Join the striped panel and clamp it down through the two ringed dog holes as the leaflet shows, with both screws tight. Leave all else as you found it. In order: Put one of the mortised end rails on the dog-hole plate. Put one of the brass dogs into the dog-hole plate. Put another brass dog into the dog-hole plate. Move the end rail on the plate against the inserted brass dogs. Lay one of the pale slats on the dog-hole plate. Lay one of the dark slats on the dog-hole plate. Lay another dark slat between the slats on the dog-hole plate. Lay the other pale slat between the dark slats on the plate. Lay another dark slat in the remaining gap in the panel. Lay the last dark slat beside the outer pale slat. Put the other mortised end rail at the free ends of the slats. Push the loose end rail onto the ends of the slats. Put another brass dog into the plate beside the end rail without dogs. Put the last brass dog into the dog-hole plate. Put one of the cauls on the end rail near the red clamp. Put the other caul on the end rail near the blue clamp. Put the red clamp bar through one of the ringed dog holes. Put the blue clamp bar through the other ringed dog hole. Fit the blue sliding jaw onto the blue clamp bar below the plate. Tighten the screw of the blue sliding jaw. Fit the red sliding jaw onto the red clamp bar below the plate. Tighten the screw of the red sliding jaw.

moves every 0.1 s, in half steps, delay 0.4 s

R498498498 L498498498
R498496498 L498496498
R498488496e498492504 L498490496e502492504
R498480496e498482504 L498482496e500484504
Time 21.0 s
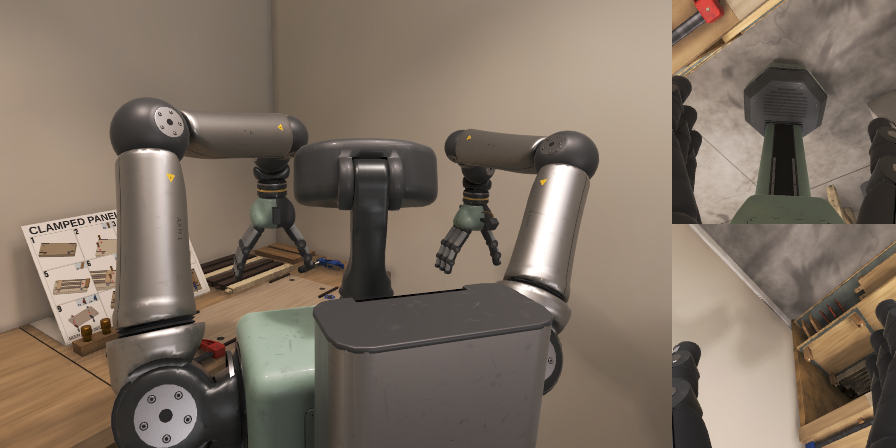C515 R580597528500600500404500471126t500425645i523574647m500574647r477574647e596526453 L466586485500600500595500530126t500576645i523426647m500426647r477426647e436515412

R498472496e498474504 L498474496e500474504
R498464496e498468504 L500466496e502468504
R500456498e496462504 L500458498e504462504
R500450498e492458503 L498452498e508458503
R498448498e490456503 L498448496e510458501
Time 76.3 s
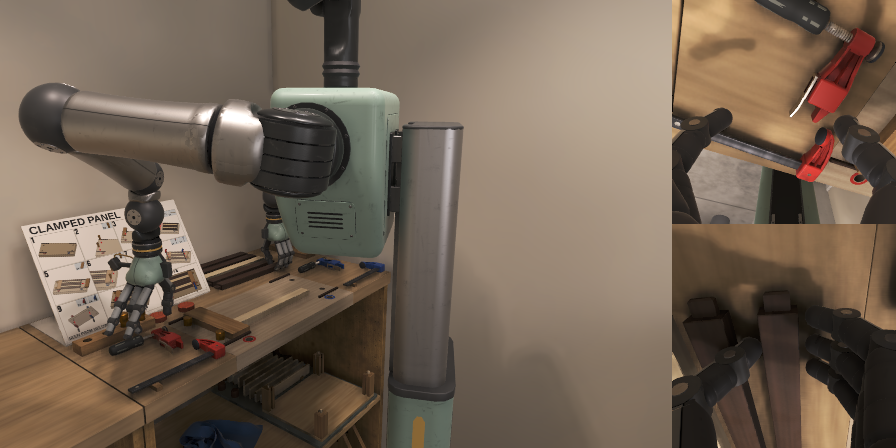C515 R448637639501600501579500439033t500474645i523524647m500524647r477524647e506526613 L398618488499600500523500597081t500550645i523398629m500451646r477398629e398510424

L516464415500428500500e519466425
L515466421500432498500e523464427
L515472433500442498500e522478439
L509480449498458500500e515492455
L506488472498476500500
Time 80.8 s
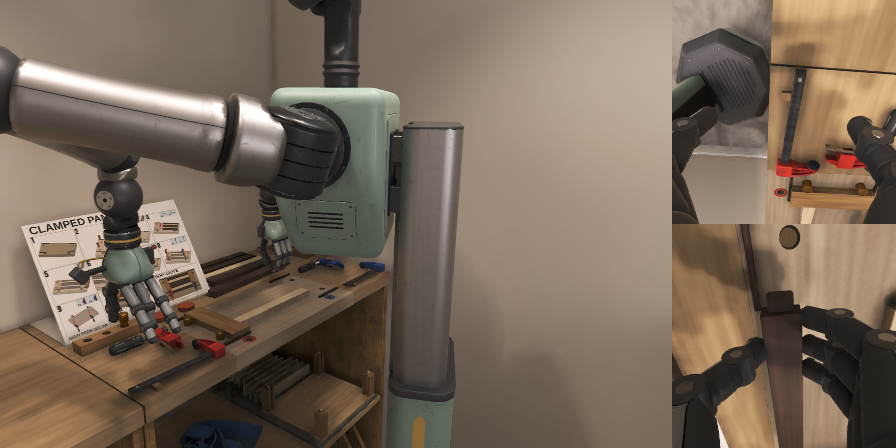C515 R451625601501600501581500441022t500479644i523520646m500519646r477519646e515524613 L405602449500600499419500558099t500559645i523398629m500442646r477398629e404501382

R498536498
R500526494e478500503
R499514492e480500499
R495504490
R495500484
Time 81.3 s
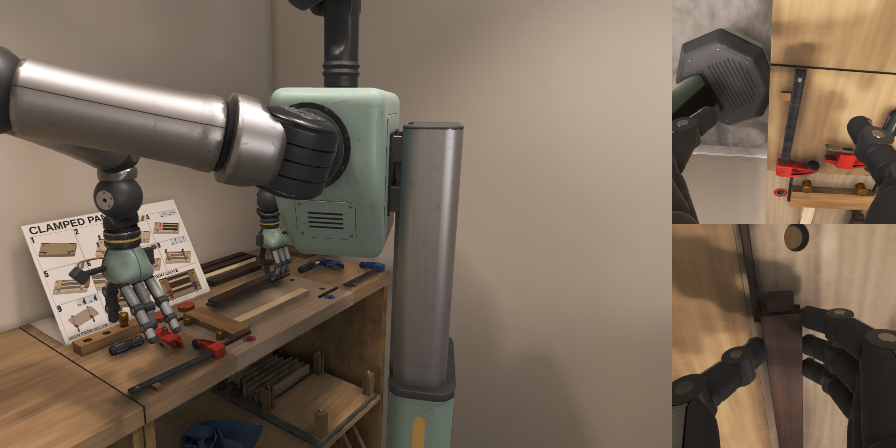C515 R450634601504600500581497442022t500479644i523520646m500519646r477519646e510525613 L405602449500600499419500558099t500559645i523398629m500442646r477398629e404501382

R491496483500500500500
R493498485
R495498488
R497496490
hold
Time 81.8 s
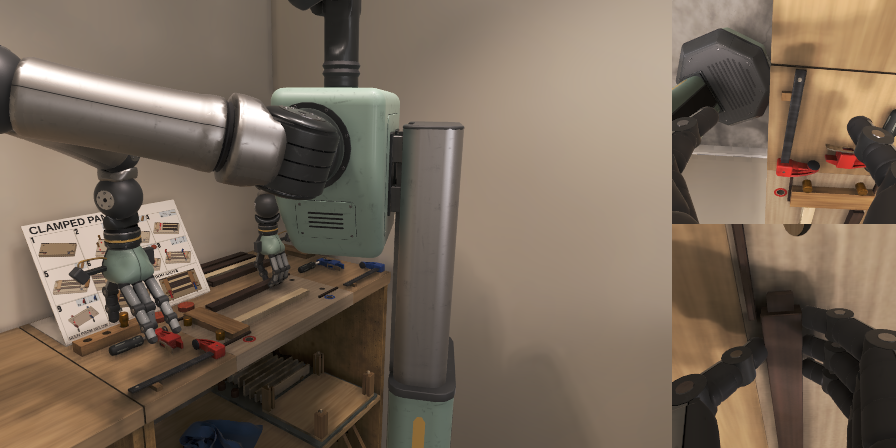C515 R448636599503600500581497442022t500479644i523520646m500519646r477519646e507525613 L405602449500600499419500558099t500559645i523398629m500442646r477398629e404501382

hold
R502498498
hold
hold
hold
R502500498t500512496i500493498m500493498r500492498
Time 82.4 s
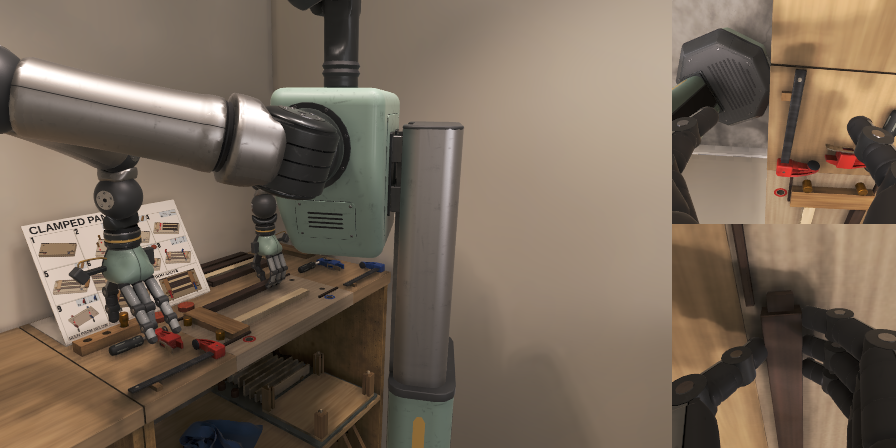C515 R447636597503600500581497442022t500479644i523520646m500519646r477519646e505526613 L405602449500600499419500558099t500559645i523398629m500442646r477398629e404501382

Rt500501500i500499500m500499500r500499500
Rt500499500i500501500m500501500r500501500
hold
Rt500500499i500501500m500501500r500501500
Ri500501500m500501500r500501500
Rt500498500i500502500m500502500r500503500
R502492498t500498500r500502500
R502470498
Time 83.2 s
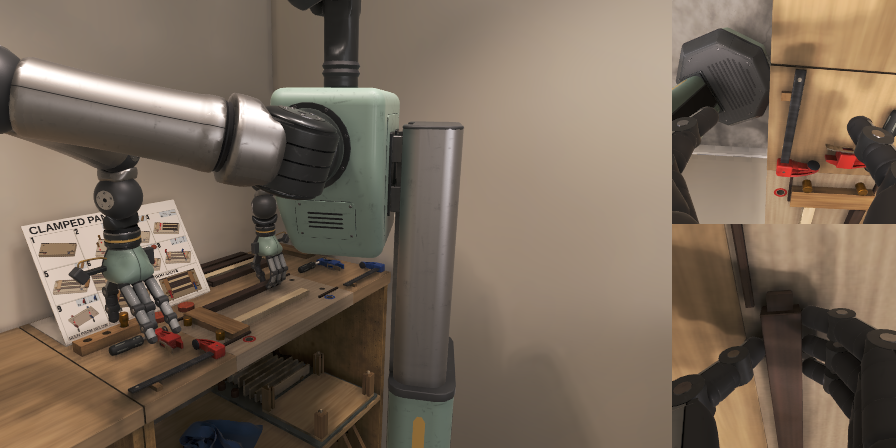C515 R447637597503600500581497442026t500477644i523521647m500521647r477521647e505526613 L405602449500600499419500558099t500559645i523398629m500442646r477398629e404501382

R500450504i500501500m500502500r500502500
R492454536i500501500
R487470571502502500500t500499501
R482488593i500501500
R479498603502502502500
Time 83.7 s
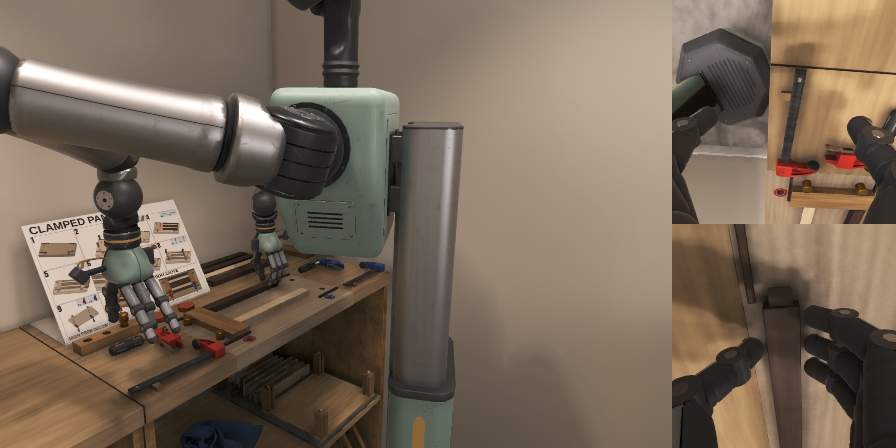C515 R447631598503600499581497442030t500475644i523523647m500523647r477523647e507524613 L405602449500600499419500558099t500559645i523398629m500442646r477398629e404501382

R479502605502504502500
R479500605
R481500599502502502500e456498499
R484500593e452500495
R485498577504502502500e454502495
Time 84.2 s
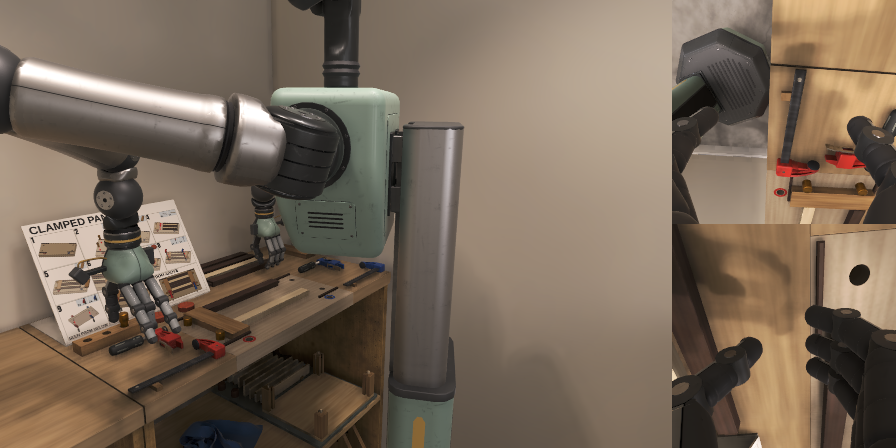C515 R442628623502600500580498440032t500474645i523524647m500524647r477524647e506524613 L405602449500600499419500558099t500559645i523398629m500442646r477398629e404501382

R490500555
R496498528
hold
hold
hold
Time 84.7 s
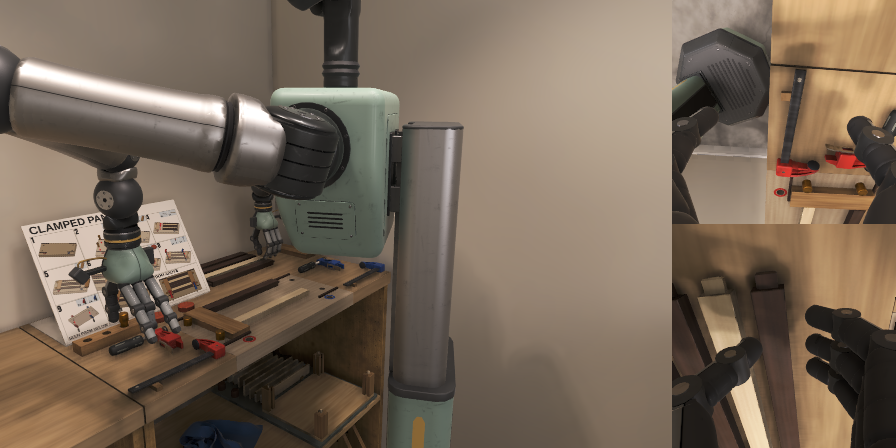C515 R438628645501600500579499438032t500474645i523524647m500524647r477524647e496524613 L405602449500600499419500558099t500559645i523398629m500442646r477398629e404501382

hold
R504518494498500500500
R507536490
R509532491
R509520493500502502500
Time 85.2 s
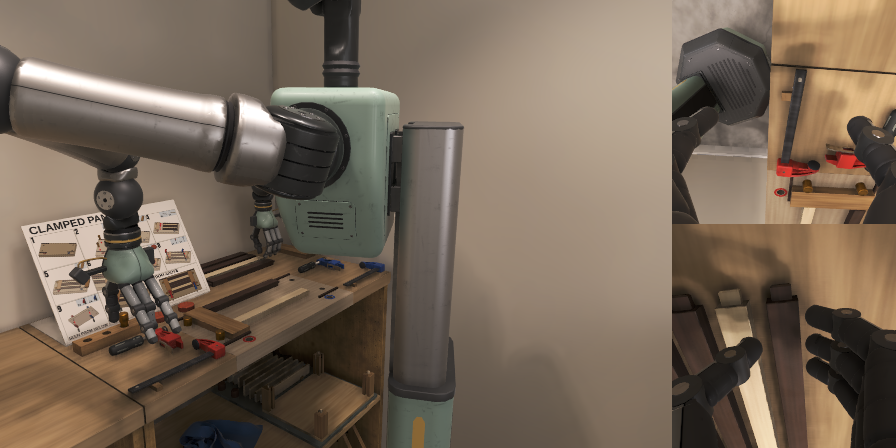C515 R438628647501600501579500438032t500474645i523524647m500524647r477524647e494524612 L405602449500600499419500558099t500559645i523398629m500442646r477398629e404501382

R509512493
R506508494
R504502496
hold
hold
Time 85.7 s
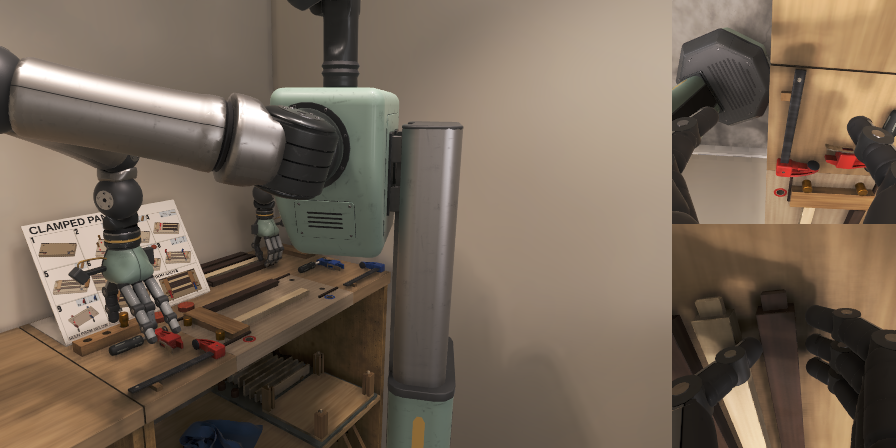C515 R439636646501600499578499438032t500474645i523524647m500524647r477524647e494527612 L405602449500600499419500558099t500559645i523398629m500442646r477398629e404501382

hold
Rt500504500i500496500m500496500r500496500
Rt500506500i500495500m500495500r500494500
Ri500495500m500495500
Rt500501500i500499500m500499500r500499500
Rt500510496i500495498m500495498r500495498
Rt500519492i500491497m500491497r500491497
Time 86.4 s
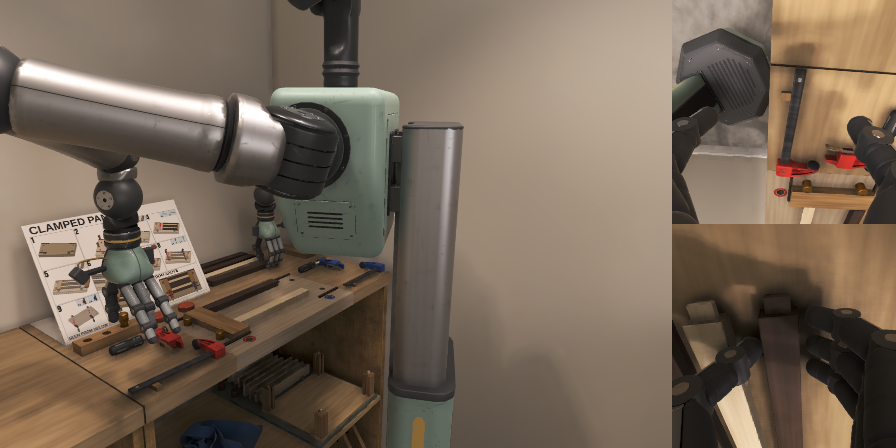C515 R440637645501600499578499438029t500475645i523523647m500523647r477523647e494527612 L405602449500600499419500558099t500559645i523398629m500442646r477398629e404501382

R504482494t500523490i500488496m500489496r500488496
R509454491m500489496r500488496
R528440472t500523490i500487496m500487496r500487495
R554450442500498500500
R566470414500496500500
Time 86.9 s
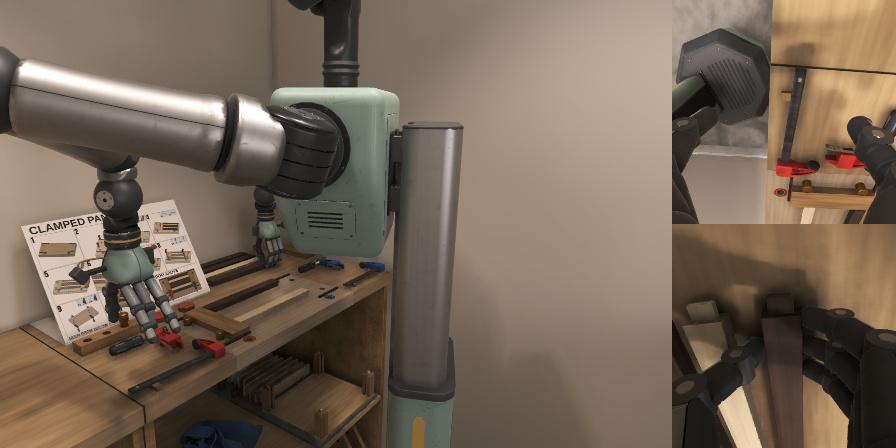C515 R440636645501600500578499438023t500479644i523520646m500520646r477520647e495527612 L405602449500600499419500558099t500559645i523398629m500442646r477398629e404501382

R557486396
R546494387498498500500
R540498384
R540498384
R540498384496500500500
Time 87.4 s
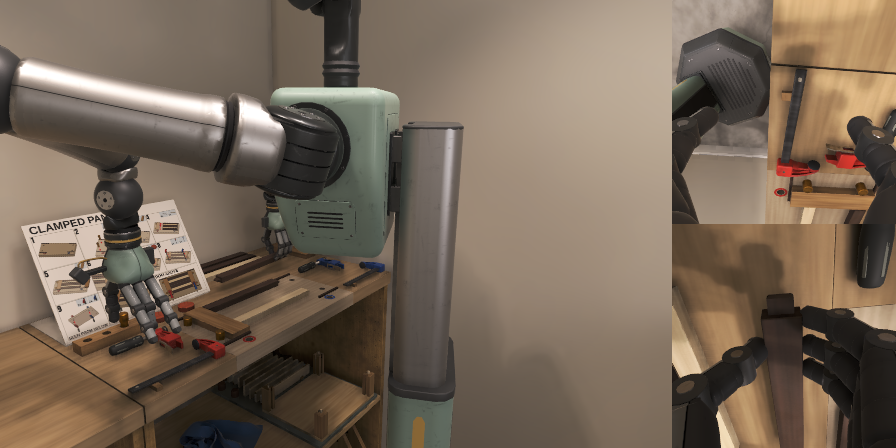C515 R452626628501600501579500439022t500480644i523520646m500520646r477519646e516523613 L406602449500600499419500558099t500559645i523398629m500442646r477398629e404501382

R537498398
R529498422
R519498449498498502500e508506497
R507498478e504506496
R502498494498500500500e498502500
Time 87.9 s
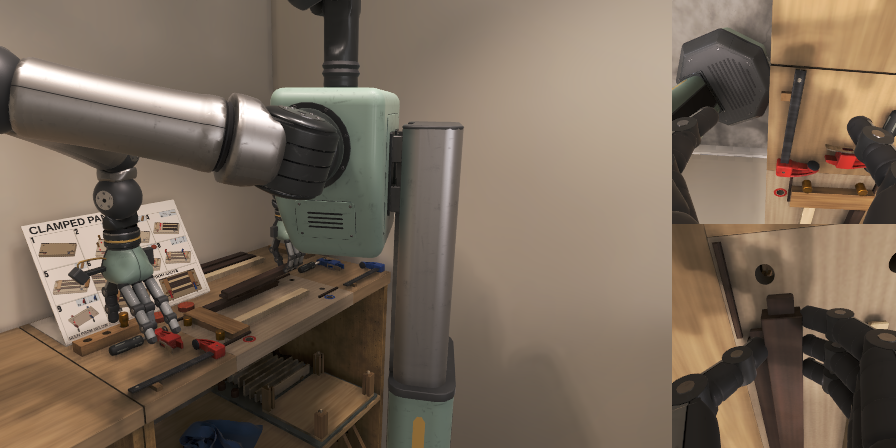C515 R462626598501600500580499440022t500480644i523520646m500520646r477519646e526523612 L405602449500600499419500558099t500559645i523398629m500442646r477398629e404501382

Rt500522491e496500500
hold
R500496498
hold
R498508500498498500500
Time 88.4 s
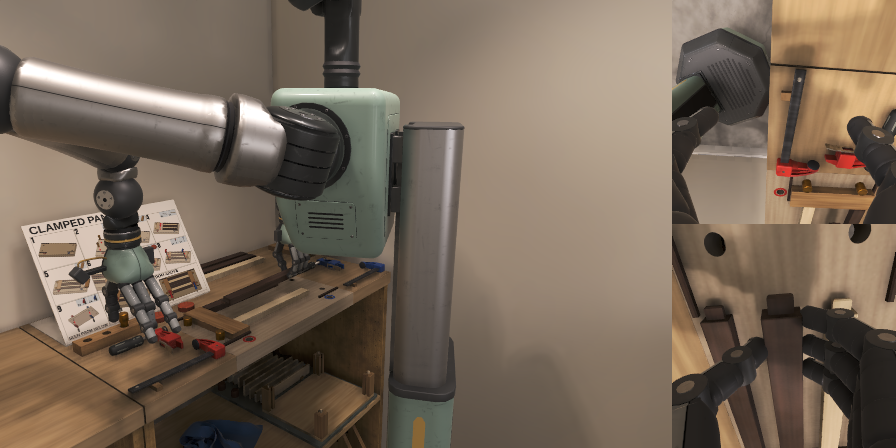C515 R464626592501600500580499440022t500480644i523520646m500520646r477519646e527524611 L405602449500600499419500558099t500559645i523398629m500442646r477398629e404501382

R492526505496498498500
R492538505496498498500
R496538502
R498530496500500500500
R501520492
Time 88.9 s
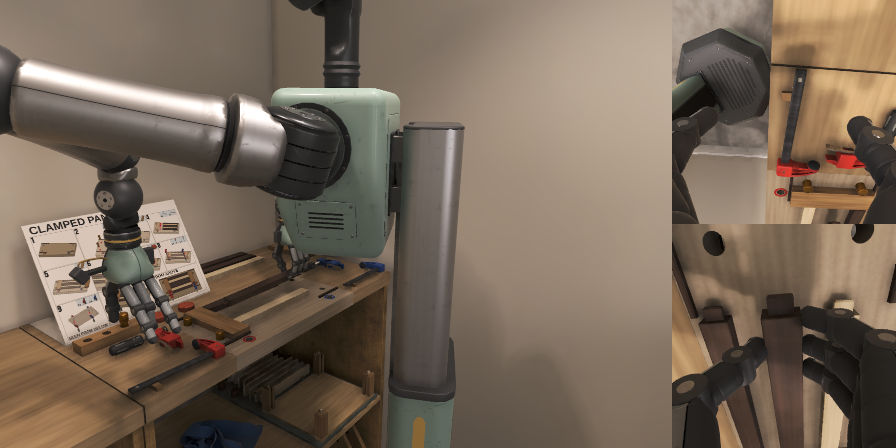C515 R463629592502600498581498441022t500480644i523520646m500519646r477519646e524524612 L406602449500600499419500558099t500559645i523398629m500442646r477398629e404501382

R499510490
R493502485
R491498483
R491496485
R495498488
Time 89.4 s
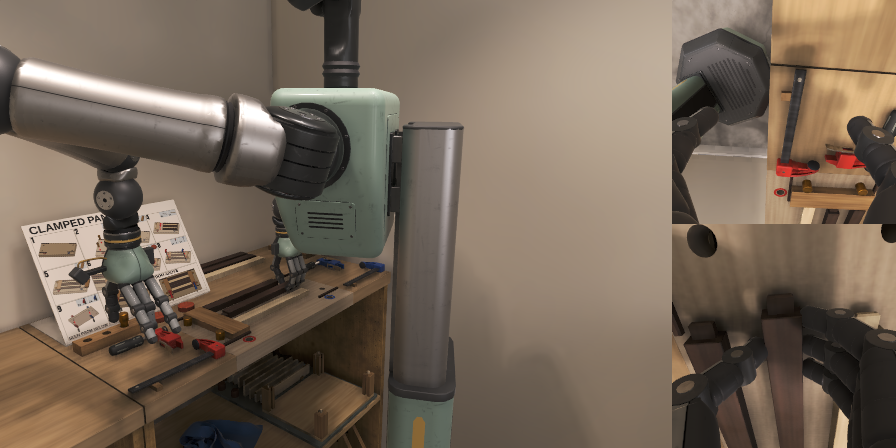C515 R462637592502600497581497441022t500480644i523520646m500519646r477519646e519525613 L405602449500600499419500558099t500559645i523398629m500442646r477398629e404501382

R497498490
hold
R500496496
hold
hold
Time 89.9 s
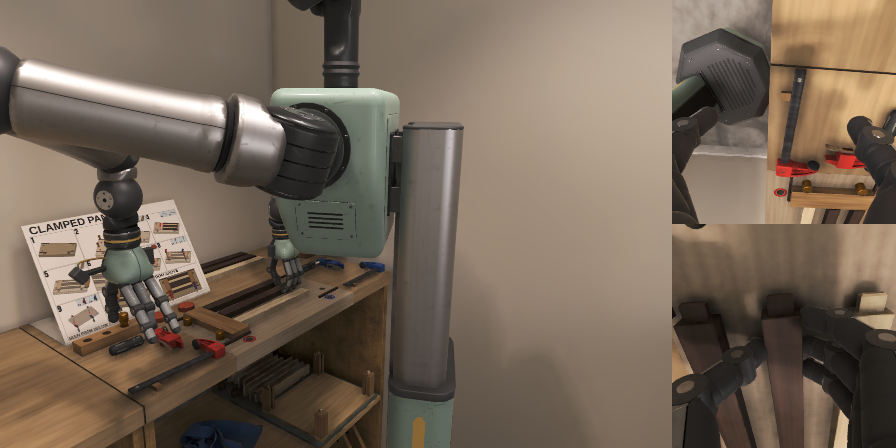C515 R459637589502600497581497442022t500480644i523520646m500519646r477519646e516525613 L405602449500600499419500558099t500559645i523398629m500442646r477398629e404501382

hold
R502500498t500511496i500494498m500494498r500494498
Rt500499500i500499500m500499500r500499500
Ri500501500m500501500r500501500
hold
Rt500500499i500501500m500501500r500501500
Ri500501500m500501500r500501500
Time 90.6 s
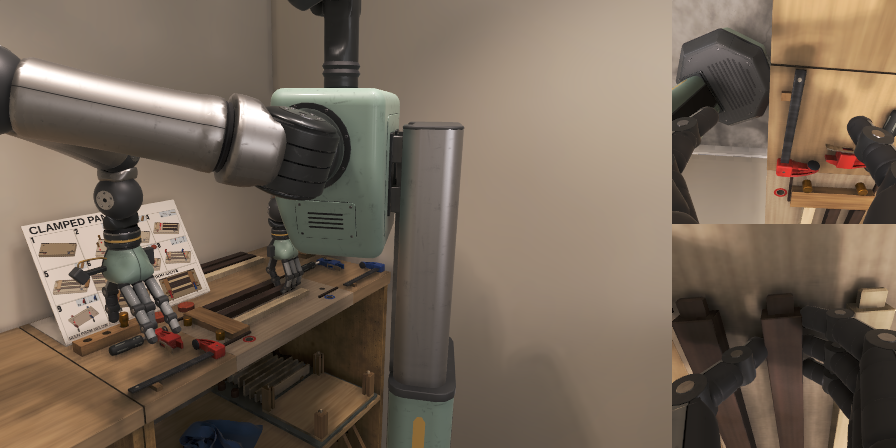C515 R459637588502600497581497442024t500478645i523520646m500520646r477520646e515525613 L405602449500600499419500558099t500559645i523398629m500442646r477398629e404501382

R500496498t500498500i500503500m500503500r500503500
R500492498t500498500
R500466500
R497444508502500500500
R481454541r500501500
R461476580t500499501
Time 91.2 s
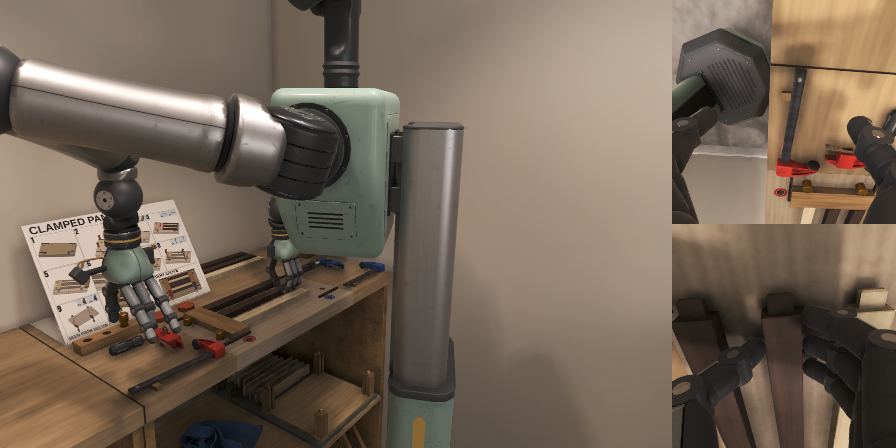C515 R459637588502600497581497442029t500476644i523523647m500523647r477522647e516525613 L405602449500600499419500558099t500559645i523398629m500442646r477398629e404501382

R449492601502502500500
R447500607 L500500500
R447502609
R447500607504502502500e442496502
R449498607e434494498
